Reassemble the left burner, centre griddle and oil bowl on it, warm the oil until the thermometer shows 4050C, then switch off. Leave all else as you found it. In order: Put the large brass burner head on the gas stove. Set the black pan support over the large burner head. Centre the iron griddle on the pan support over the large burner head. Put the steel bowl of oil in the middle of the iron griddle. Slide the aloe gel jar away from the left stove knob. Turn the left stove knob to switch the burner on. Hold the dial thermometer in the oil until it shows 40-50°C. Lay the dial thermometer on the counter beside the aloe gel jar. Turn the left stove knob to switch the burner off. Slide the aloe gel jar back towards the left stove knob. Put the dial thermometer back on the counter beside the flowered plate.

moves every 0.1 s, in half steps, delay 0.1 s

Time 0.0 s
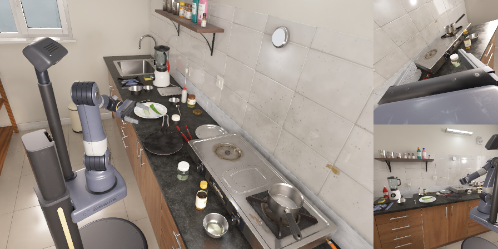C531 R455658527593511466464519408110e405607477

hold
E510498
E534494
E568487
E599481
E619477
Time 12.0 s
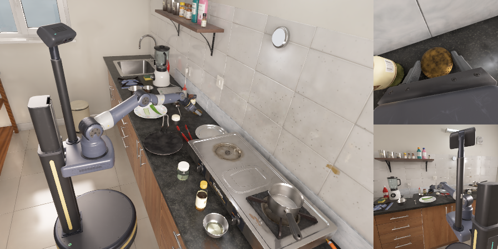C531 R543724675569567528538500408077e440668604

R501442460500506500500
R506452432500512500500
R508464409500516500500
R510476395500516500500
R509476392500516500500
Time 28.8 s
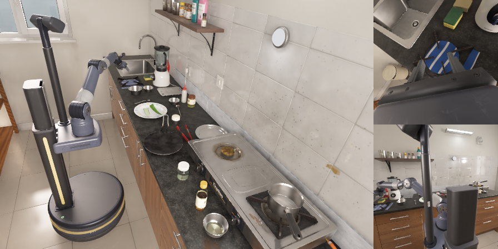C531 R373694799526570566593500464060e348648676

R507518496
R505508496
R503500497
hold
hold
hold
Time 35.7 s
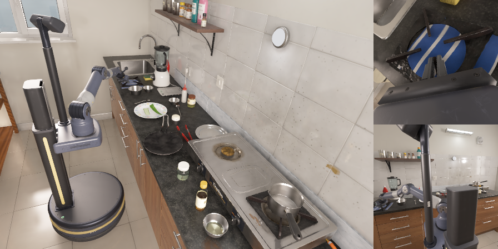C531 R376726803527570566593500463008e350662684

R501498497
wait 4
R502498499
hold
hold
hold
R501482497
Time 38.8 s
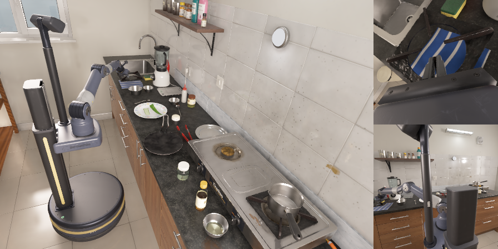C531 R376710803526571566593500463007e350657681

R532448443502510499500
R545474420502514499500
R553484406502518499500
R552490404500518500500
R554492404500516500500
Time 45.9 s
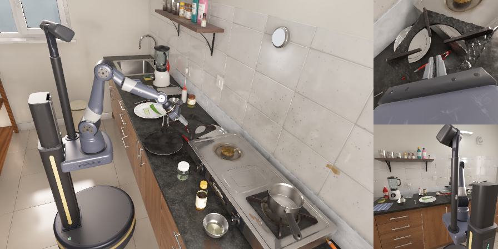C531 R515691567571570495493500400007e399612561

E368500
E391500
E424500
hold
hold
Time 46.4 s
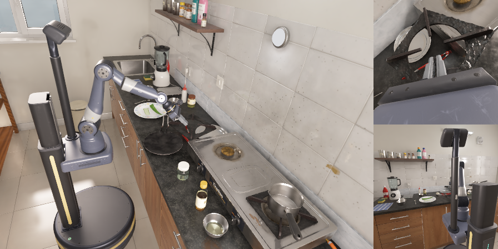C531 R515691567571570495493500400007e399612561

hold
hold
hold
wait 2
R516496486500504498500
R536496470500506498500
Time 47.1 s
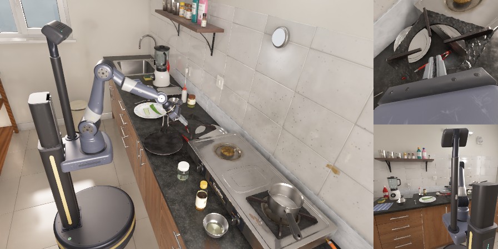C531 R516691567571570495493500400007e401612561

R556496452500510498500
R567494444500512498500
R576494439500514498500
R580494435498514498500
R580494435498514498500
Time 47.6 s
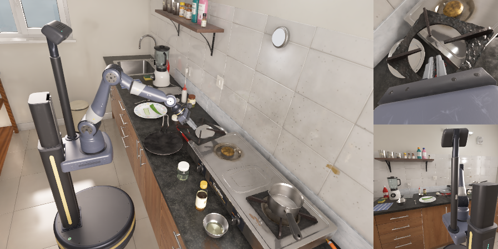C531 R533690553570571488482501402007e416620558

R581492433500516498500
R580494435500516496500
R578494437499514496500
R574492441498512498500
R565492445498512498500
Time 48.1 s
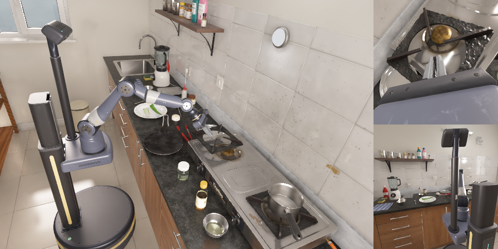C531 R556690536567571478469501405007e436636553

R549492460499510496500
R531492474499506496500
R516492488
R505494495
R500494500
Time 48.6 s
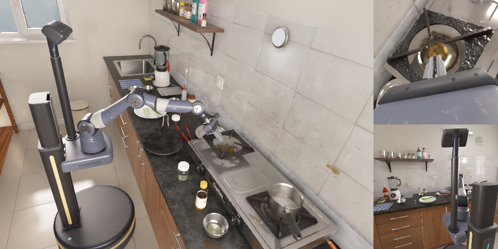C531 R566690528566571474463500407007e443645551

hold
hold
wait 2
R496494503
hold
hold
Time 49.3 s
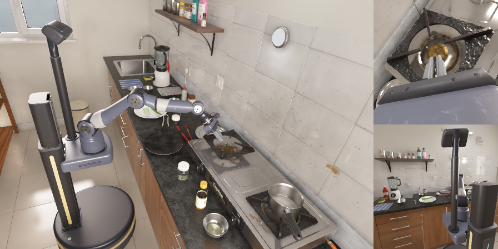C531 R566689528566570474463500407007e443645551

hold
R502512498500502498500
R504530497
R504540497
R502534498
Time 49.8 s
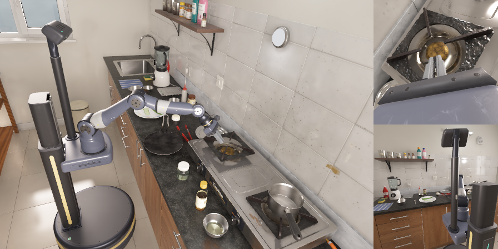C531 R567695528566570474462501407007e445647551

R500528500
R500520500
R498516500
R498514500
R498506500
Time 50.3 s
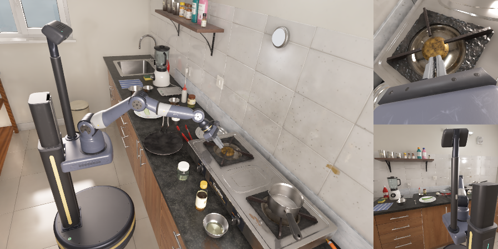C531 R568702527566570473462500407007e446649551

hold
hold
R498502502502500502521
hold
R498500500500500500500
hold
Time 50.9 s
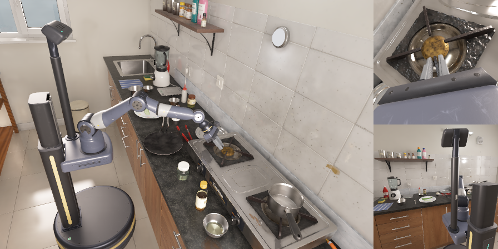C531 R568703528566571474462501407025e446650551

hold
hold
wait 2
R487472504
R476448511500502500540
R460440527500508500540
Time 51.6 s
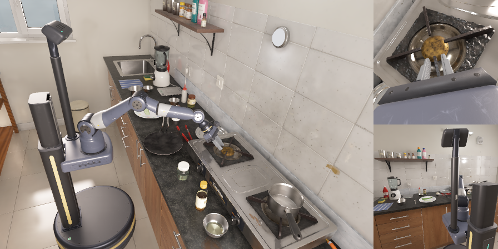C531 R566699528566570473462500407028e444646551

R448454544500514500540
R436470561500522500539
R427486570500528500500
R424496575498530500500
R424502575498530500500
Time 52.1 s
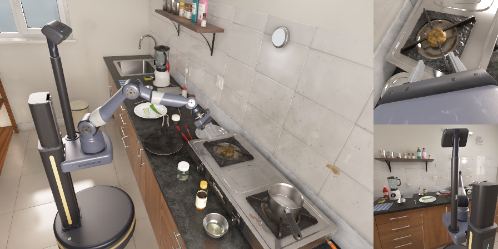C531 R551691542560570462446501416072e432632562

R422506577500530500500
R422508575500530500500
R425510573500530500500
R424510575500530500500
R423510573500528502500
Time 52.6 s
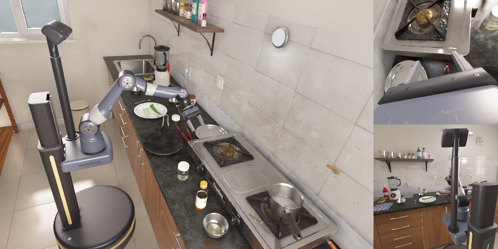C531 R530693563548569446425501434080e424627575

R422512575500530502500
R425512573500530500500
R424512577500530500500
R422510577500530500500
R422510577500530500500
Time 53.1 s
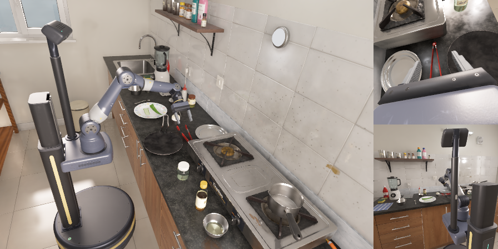C531 R509696584531569435410500457080e421628586

R420512577500530502500
R422512575500530502500
R422512577500530500500
R424512575500530500500
R438510559500524500500
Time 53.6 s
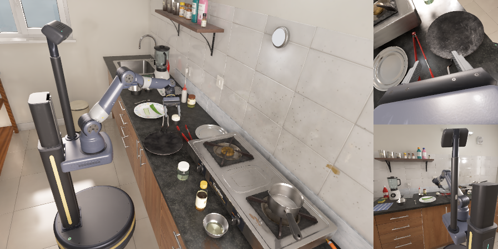C531 R490698603514568428402501481080e419631596

R457506541502518502500
R475504521502510502500
R491502507
hold
hold
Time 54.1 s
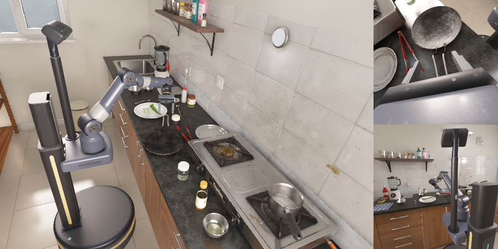C531 R480700613504568427400500494080e418635602

hold
hold
hold
R499500494
hold
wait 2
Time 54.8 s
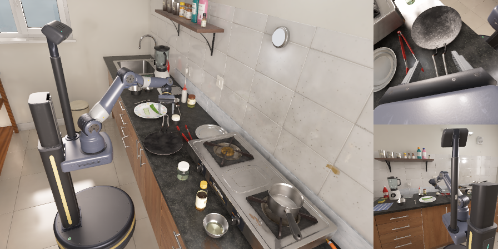C531 R480700612504568427400500494080e419635602

R499516494500500500482
R499538490500502500500
R498556486
R498566486
R497564488
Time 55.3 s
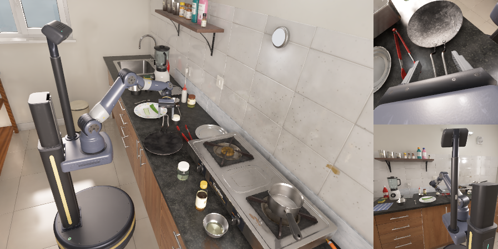C531 R480712610503568427400500495076e421637603

R499554490
R499540492
R499530494
R499524496
R499518496
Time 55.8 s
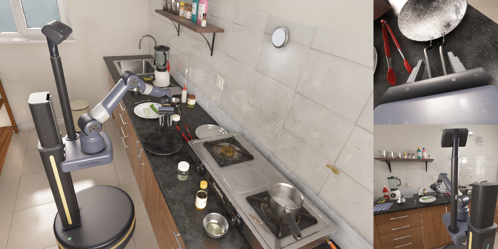C531 R480723609503568427400500495062e424641604

R498512498
R498504498
R498500498500502500500
hold
hold
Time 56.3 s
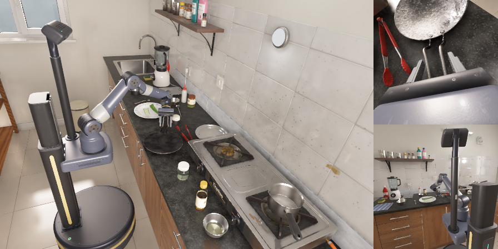C531 R480724609503569427400500496062e424642605

R498498498500500500460
R498498498500500500460
R499498496500500500460
R498498496500500500460
R498500498500500500490
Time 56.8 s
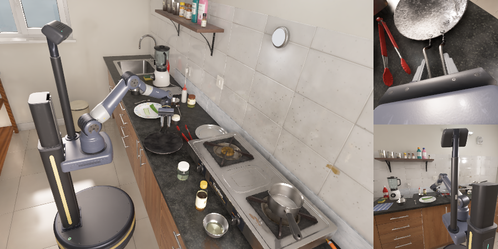C531 R480724609503569427400500496041e424641604

R498500498498500500490
R498500498498500500490
hold
hold
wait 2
R497478496
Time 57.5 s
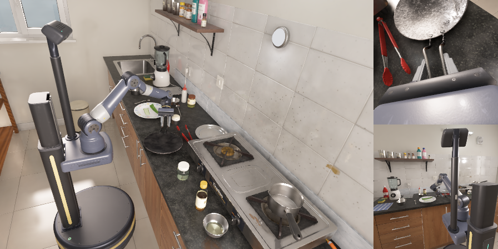C531 R480724609503568427400500496041e424641605

R495456495
R493436493
R491430491
R493422493
R497422496
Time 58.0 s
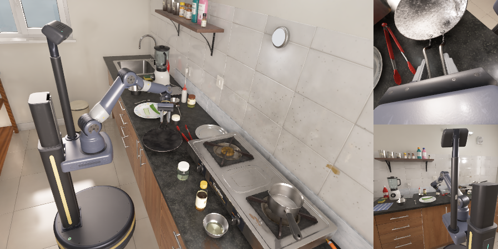C531 R479711608502573431400500496041e419634600

R501410492486498498500
R506404487486496498500
R524406469486486498500
R545416447486476500500
R559438433484468498500
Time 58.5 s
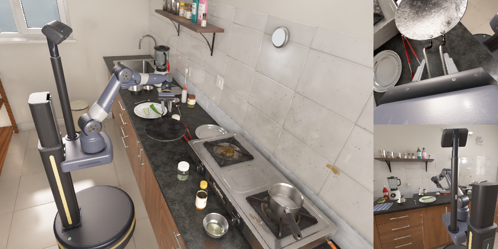C531 R484689603511573433401501485041e414626592

R564454425484468498500
R568462424484468498500
R570468422484468496500
R568474426484468496500
R568478426485468494500
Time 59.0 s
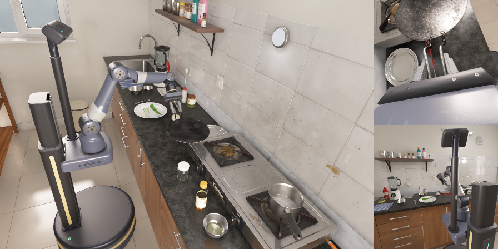C531 R503682583534574441413501451041e411619580

R570482426485468492500
R570484426485468492500
R569484428487468492500
R567484430487470490500
R563484433487474488500
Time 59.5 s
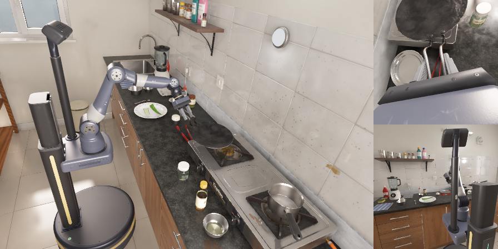C531 R521680564551574457434501425041e412618569

R558484437488474486500
R544484453488482486500
R530482467488490484500
R518484484
R511484493492498485500
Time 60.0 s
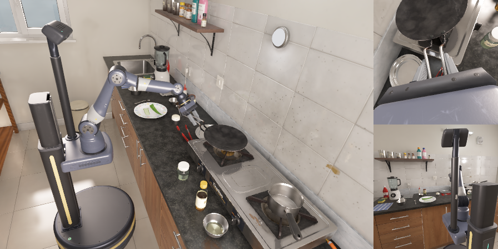C531 R531680554558573465448500414041e415619564

hold
hold
hold
R500486496
hold
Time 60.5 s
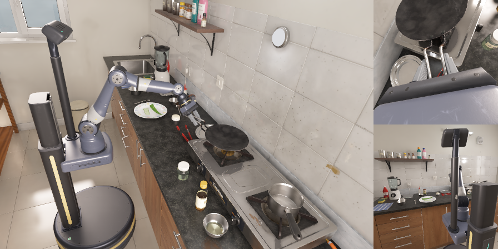C531 R532680554559573466449501414041e416620564

hold
hold
hold
R500486496
hold
R501486494488502482500
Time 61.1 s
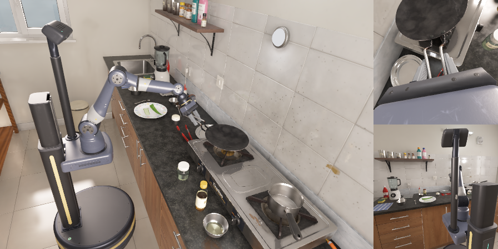C531 R532680554559573466449501414041e416620564

hold
R498486498
R500490496
R509502489
R516518486
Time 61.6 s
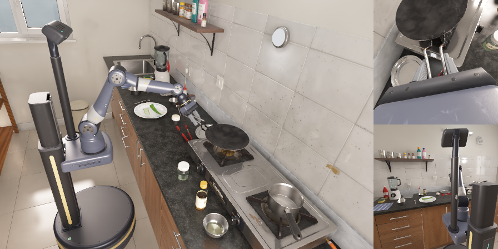C531 R533681553560571464448501414041e416620564

R518528486491500489500
R516528486
R512518487
R505510491
R503506494
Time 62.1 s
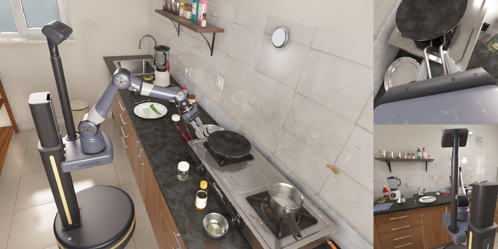C531 R537690551560572464448501414041e421623563

R502504496
R501506494490502485500
R498508498
hold
hold
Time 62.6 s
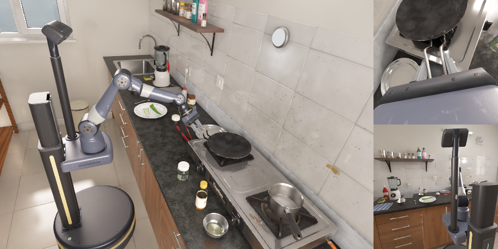C531 R537693551563568462448501414041e422624564

hold
R500502498500500500525
hold
hold
hold
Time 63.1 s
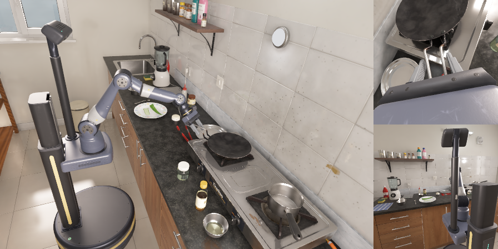C531 R537693551562569463448501414063e422624564

hold
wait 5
R498500500
hold
R498500502
hold
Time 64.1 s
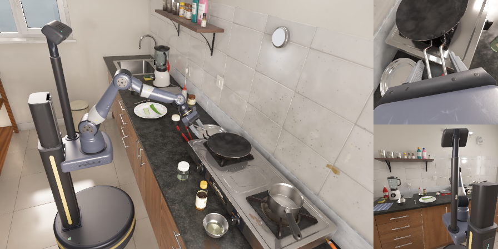C531 R537694551563568462448501414066e422624564

hold
R494474501
R490448503500500500464
R489428505
R483428506
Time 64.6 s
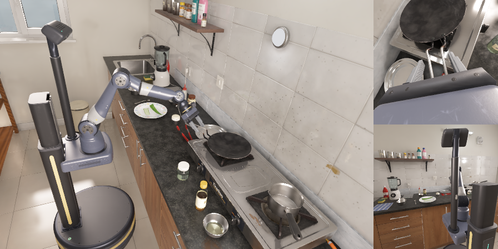C531 R536685551563568463448500414055e419622564

R454442513504504499500
R423464521509506495500
R407482523511508495500
R400494526511508495500
R400500526511508495500
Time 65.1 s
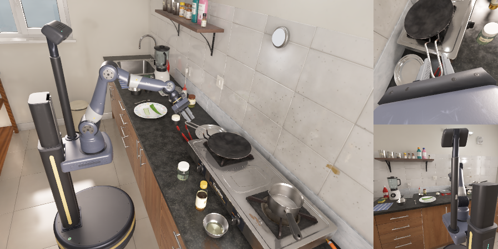C531 R516676557563569464444508417030e400612564

R400502524511508495500
R402504524511508495500
R404504525510508497500
R423504519508506497500
R444502513506506499500
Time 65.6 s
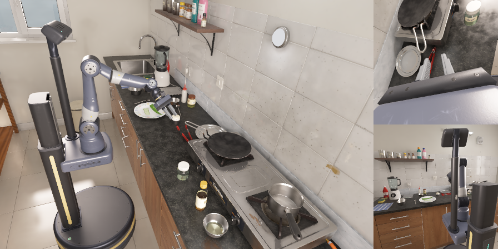C531 R491677563564569466439518423030e379607561

R473502507504504500500
hold
hold
hold
hold
hold
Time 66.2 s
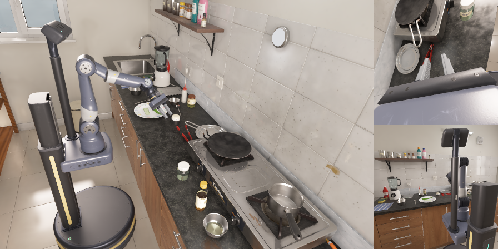C531 R488678564563569466438520424030e376607560

B500499500
B500494500
B499487500
R500500496 B498480500
B498473501
B498467501
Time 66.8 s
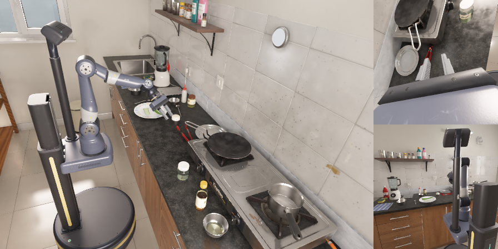C531 R489678558563569466438520424030e379607553

B498461501
B497455500
B497450500
B496445501
B496441501
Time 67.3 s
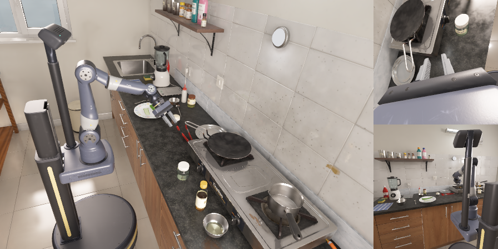C531 R496678539564569466438520424030e385607535

B496438501
B496434501
B495431501
B495429501
B495429501
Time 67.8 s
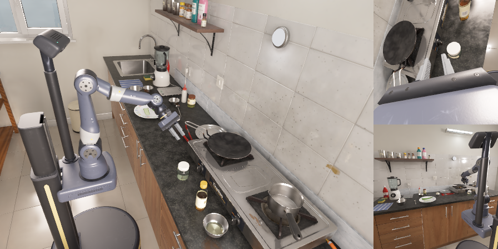C531 R508678507564569466439520424030e396607502

B495427501
B495429501
B496429502
B496430502
B496432501
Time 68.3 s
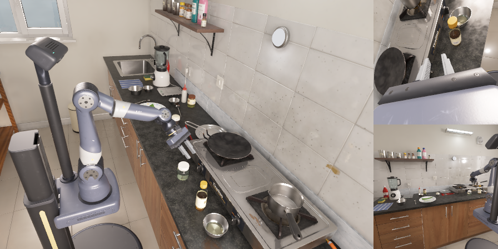C531 R521678470564569467439520423030e409607465

B495435500
B495436501
B496440501
B497446501
B497450501
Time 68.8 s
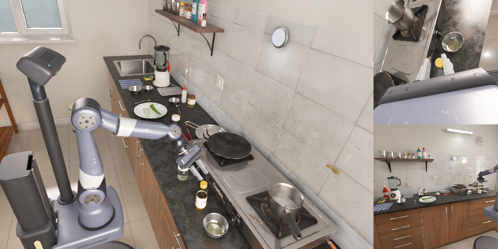C531 R534678435564569467439520423030e423607426

B497456501
B497460500
B498466500
B498473501
B499480501
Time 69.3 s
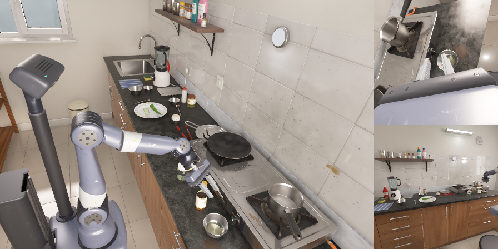C531 R541678415564570467439520423030e429607410

B499486500
B499493500
hold
hold
hold
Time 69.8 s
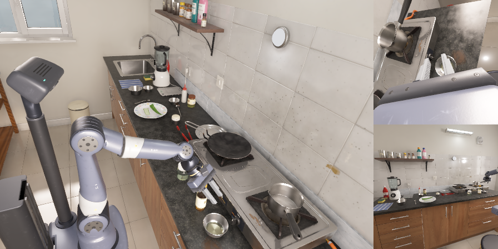C531 R543678410564570467440520423030e431607404

hold
R498504498
R486522496502502500500
R471544494502504498500
R456564494505506497500
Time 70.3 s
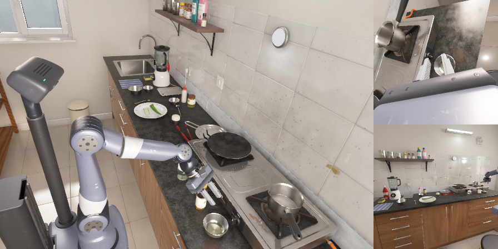C531 R540683409564569467438520424030e431607404

R450574493507506497500
R459564492
R473546494502502500500
R484524498502502500500
R494510499
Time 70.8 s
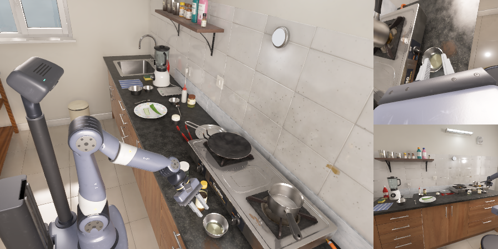C531 R531697408564569467436524427030e430607404

hold
R500500498
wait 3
R500500500
R502502498
R510516489
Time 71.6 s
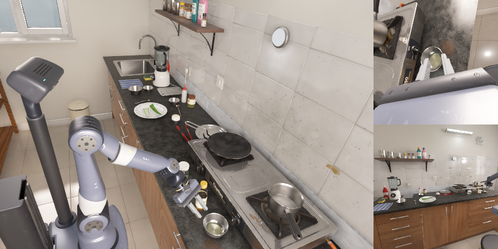C531 R531697408564569467436524427030e430607404

R519532478
R529548470
R533558466
R528562474
R520560487
